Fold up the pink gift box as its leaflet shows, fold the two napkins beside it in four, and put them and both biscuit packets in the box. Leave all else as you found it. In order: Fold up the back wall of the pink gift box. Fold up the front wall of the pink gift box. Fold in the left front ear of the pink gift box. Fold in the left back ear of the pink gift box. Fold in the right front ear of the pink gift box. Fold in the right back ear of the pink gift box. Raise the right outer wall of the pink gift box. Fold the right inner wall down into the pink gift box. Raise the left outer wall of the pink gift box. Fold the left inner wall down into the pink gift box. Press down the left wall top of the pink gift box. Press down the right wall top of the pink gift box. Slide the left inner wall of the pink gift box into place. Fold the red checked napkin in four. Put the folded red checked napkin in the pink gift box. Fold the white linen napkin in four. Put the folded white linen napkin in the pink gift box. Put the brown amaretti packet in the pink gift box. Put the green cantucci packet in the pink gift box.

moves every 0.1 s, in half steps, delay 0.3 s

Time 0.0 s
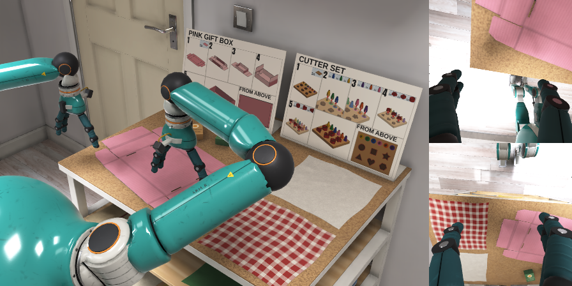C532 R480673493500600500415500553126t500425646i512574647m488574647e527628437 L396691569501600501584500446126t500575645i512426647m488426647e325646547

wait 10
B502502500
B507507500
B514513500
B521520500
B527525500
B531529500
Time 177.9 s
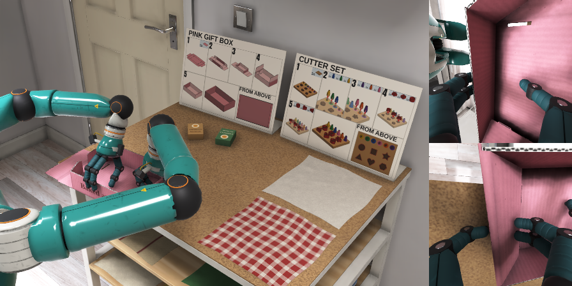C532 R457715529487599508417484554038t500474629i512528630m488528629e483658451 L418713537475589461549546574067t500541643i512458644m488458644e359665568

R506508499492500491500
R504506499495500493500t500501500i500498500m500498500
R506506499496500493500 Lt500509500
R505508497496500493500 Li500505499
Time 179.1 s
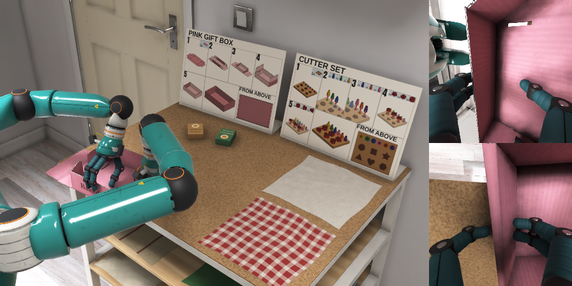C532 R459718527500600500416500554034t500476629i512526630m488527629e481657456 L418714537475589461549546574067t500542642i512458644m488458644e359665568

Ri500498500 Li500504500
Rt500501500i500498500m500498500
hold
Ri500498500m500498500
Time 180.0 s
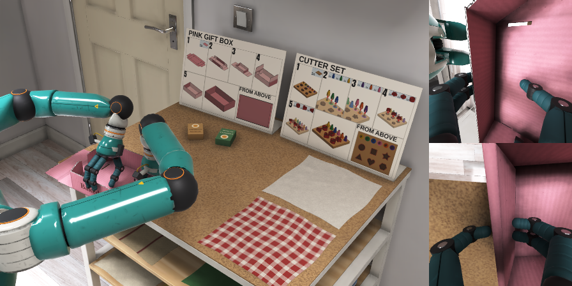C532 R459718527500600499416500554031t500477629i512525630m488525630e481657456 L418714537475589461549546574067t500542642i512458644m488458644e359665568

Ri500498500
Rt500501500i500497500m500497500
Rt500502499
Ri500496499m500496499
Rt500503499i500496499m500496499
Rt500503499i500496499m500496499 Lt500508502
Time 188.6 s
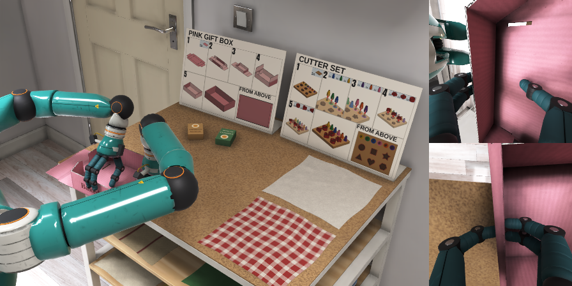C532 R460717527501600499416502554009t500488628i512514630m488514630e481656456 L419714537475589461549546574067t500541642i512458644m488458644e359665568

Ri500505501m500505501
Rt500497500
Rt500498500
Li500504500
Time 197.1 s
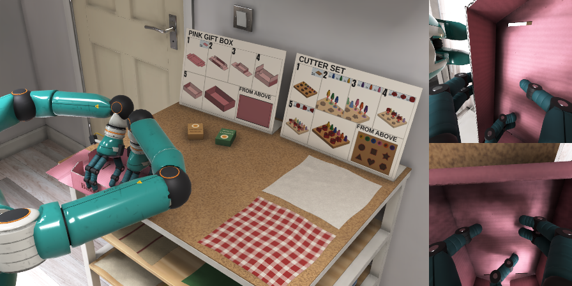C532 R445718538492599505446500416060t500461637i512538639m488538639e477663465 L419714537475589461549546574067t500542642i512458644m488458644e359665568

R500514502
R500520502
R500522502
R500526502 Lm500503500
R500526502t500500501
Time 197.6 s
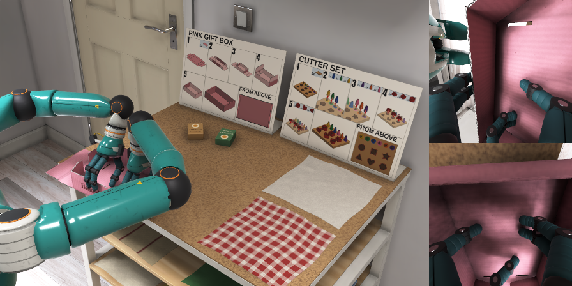C532 R445719538492599505446500416060t500461637i512538638m488538639e477663465 L419714537475589461549546574067t500542642i512458644m488458644e359665568

Ri500500502
R500524500
R500522500t500499502i500499503
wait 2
Rt500499503i500499504 Lm500502500
Rt500499502 Lt500507501
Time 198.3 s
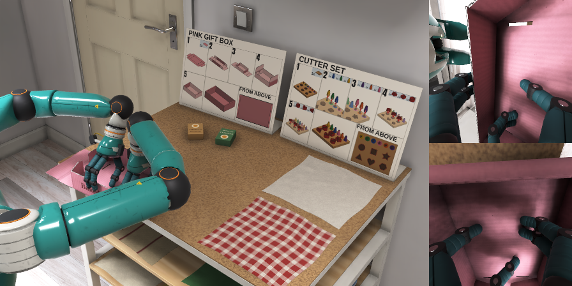C532 R445720538492600506446501416060t500461637i512538637m488538639e477664465 L419713537475589461549546574067t500542642i512459644m488459644e359665568

Li500502499
Lm500502499
R500524502
hold
Rt500498501i500500503 L498510500
L498500498498500502500t500506501
L500490498i500501500m500501500
L500480500498498502500
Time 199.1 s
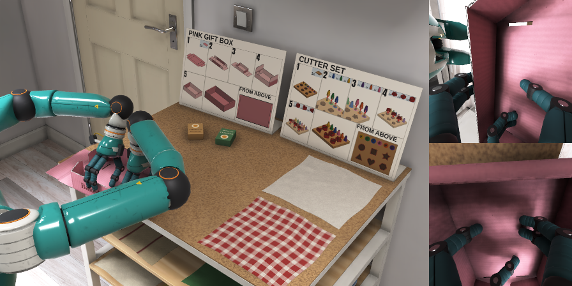C532 R445719538492600505446500416059t500461638i512538638m488538639e477663466 L419714537475589461549546574067t500542642i512458644m488458644e359665568

L502472502502498500500t500498500i500499501m500499501
L501468506504500497500t500496500
Rt500497501 L500466508505500495500i500499500m500499500
L498468513507500495500
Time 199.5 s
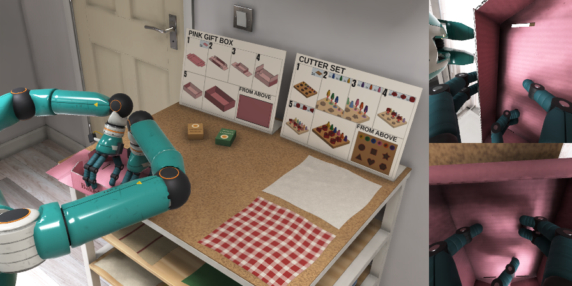C532 R445719538492600505446500416059t500462637i512538638m488538639e477663466 L418711536475589461548546575071t500547643i512460643m488460643e359664568

L497474517511500494500
L493480524515500493500
L485488529516500491500
Rt500497501 L479492539516500489500
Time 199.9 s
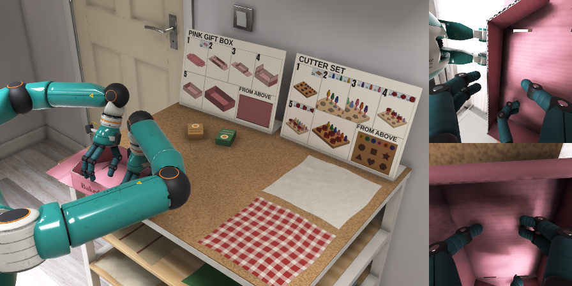C532 R445719538492600505446500416059t500462637i512538638m488538639e477663466 L418704538478591465549541577069t500544643i512459644m488459644e357659569

L474492546516500489500
L471494549518500488500
L467498549518500488500
L465500550515500491500
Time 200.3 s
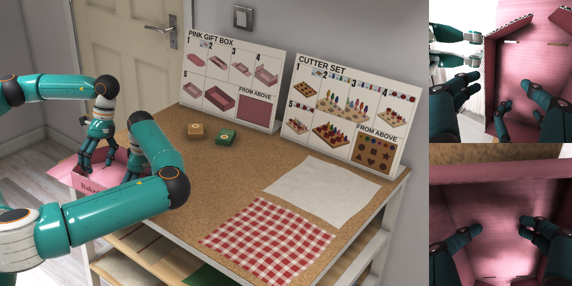C532 R445719538492600505446500416059t500462637i512538638m488538639e477663466 L415700544485596477552528581069t500544643i512458644m488458644e351655572

L465502548511500494500
L465504548511500494500
L464504546509500494500
L467504541509500496500
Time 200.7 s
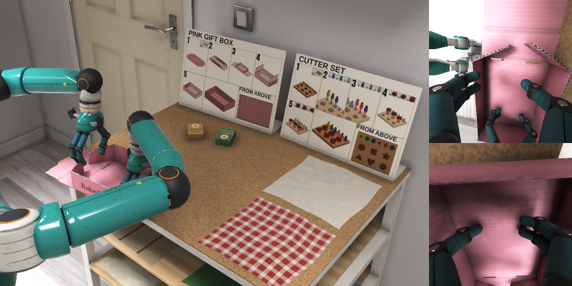C532 R445719538492600505446500416059t500462637i512538638m488538639e477663466 L408699555493599489553513584069t500544643i512458644m488458644e339653576

L472506534507500496500
L477510527505500497500
L480516522504500497500
L485524517e478504502
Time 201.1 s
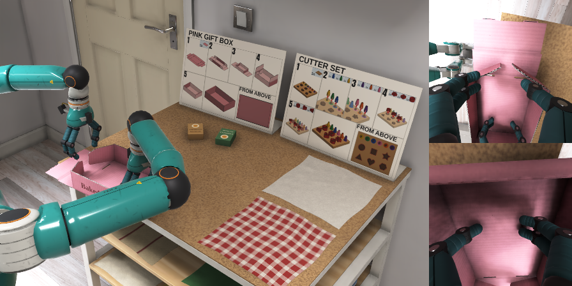C532 R445719538492600505446500416059t500462637i512538638m488538639e477663466 L400700564498600497553504584069t500544643i512458644m488458644e328652578

Rt500496501 L490530512e484502501
L495530507e492508502
L500528502
L504528499
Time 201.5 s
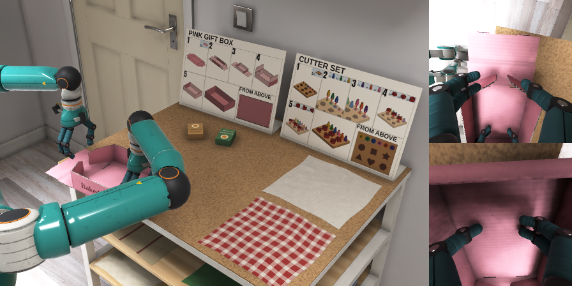C532 R445719538492600505446500416059t500462637i512538638m488538639e477663466 L395703569500600500554500584069t500544643i512458644m488458644e322653579

Rt500497501i500501503 L506518499
hold
L502504502
hold
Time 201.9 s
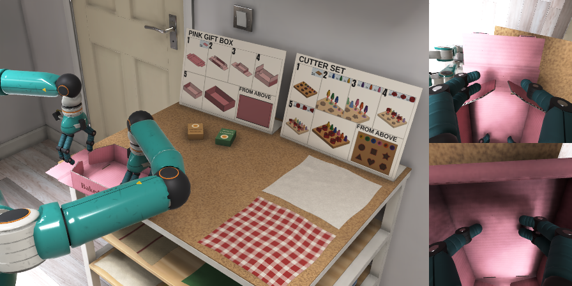C532 R445719538492600505446500416060t500461637i512538638m488538639e477663466 L395708569500600500554500584069t500544643i512458644m488458644e321655579

hold
hold
hold
L503502504
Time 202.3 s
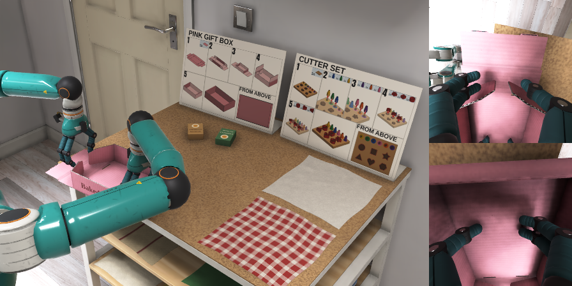C532 R445719538492600505446500416060t500461637i512538638m488538639e476663466 L395710569500600500554500584069t500544643i512458644m488458644e321655579

Ri500502503 L503502505
hold
Rt500498501
hold
L502502502
L510504498
L519506494
L526506489
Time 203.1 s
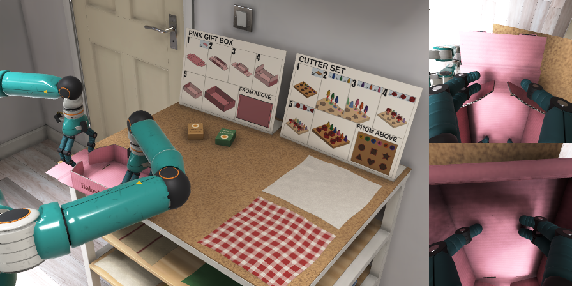C532 R445719538492600505446500416059t500461637i512538638m488538639e477663466 L395710570500600500554500584069t500544643i512458644m488458644e321656579

L528506486
L529506484
L529506484
L531504484
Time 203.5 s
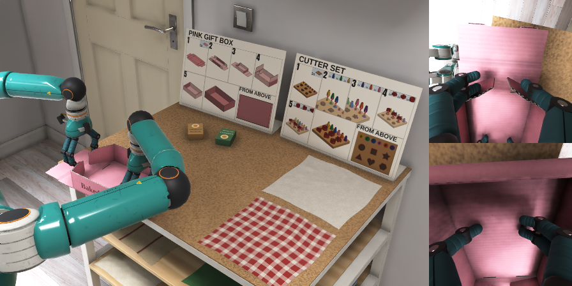C532 R445719538492600505446500416059t500462637i512538638m488538639e476663466 L399710568500600500554500584069t500544643i512458644m488458644e325656579

L531502484t500499499
L529502484
L529502484
L527502484
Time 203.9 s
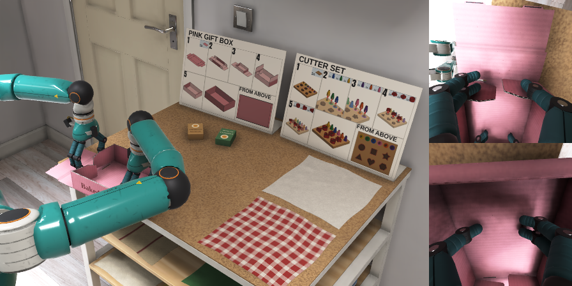C532 R445719538492600505446500416059t500462637i512538638m488538639e476663466 L405711564500600500554500584069t500544643i512458644m488458644e332657578

L527502484
L525502485m500499500
L524502487m500499501
L522502489
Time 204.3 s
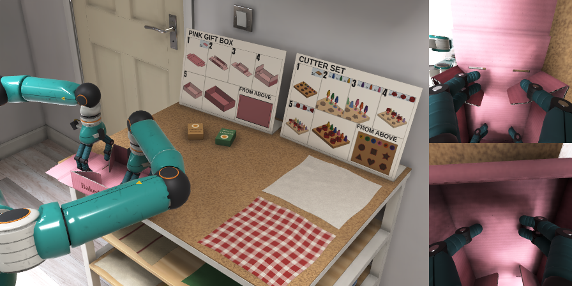C532 R445719538492600505446500416059t500462637i512538638m488538639e476663466 L411711560500600500554500584067t500543642i512458644m488458644e338658576

L520502490t500501500
L515500493
L509498496
L506492499
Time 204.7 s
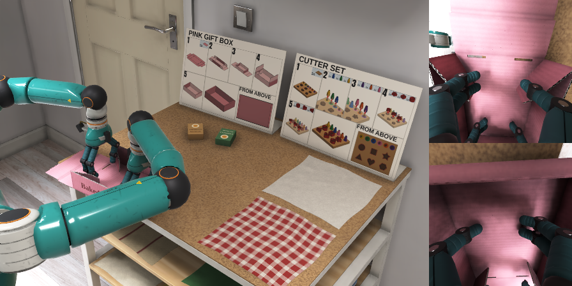C532 R445719538492600505446500416059t500462637i512538638m488538639e476663466 L416711557500600500554500584068t500543642i512458644m488458644e343658575

Ri500502503 L502486502
L501480504m500500499
L499474504
L497472507
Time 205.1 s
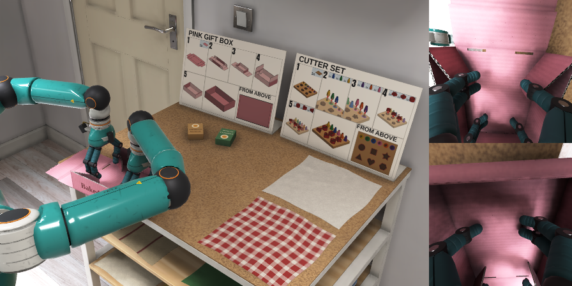C532 R445719538492600505446500416059t500462637i512538638m488538639e476663466 L418710556500600500554500584068t500543642i512458644m488458645e346658574

L493474507t500501501
L491478508
L491484508
L495492507
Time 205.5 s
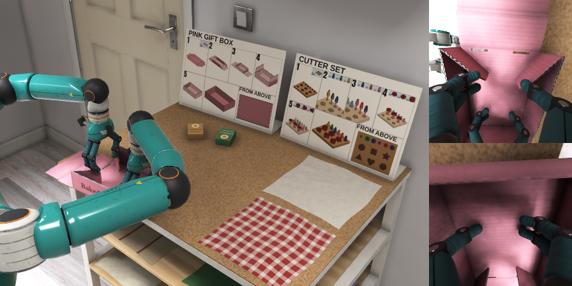C532 R445719538492600505446500416059t500462637i512538638m488538639e476663466 L417705556500600500554500584068t500543642i512459644m488458644e345655574

hold
Lt500499499
hold
hold
